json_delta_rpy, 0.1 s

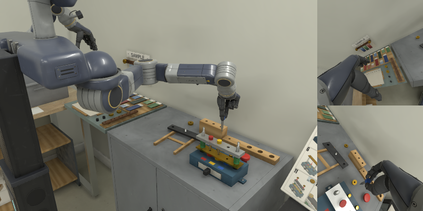R 564 -299 1090, 1 0 -100, 91 43 0, 10, tips 14 33 124, 24 58 125, 6 58 125, -10 43 56, -22 42 51. L 323 331 1303, 0 -1 -100, -97 -26 0, 96, tips 15 12 123, 21 -106 124, 4 -106 125, -13 -107 122, -28 -104 102. Base. Camera -254 -840 1555, 61 69 -40, 74 -67 -2

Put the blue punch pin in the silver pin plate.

{"right": {"position": {"x": -15.1, "y": -17.0, "z": 3.3}, "rotation": {"roll": -0.3, "pitch": 0.2, "yaw": 1.6}, "grip": 0.00}}
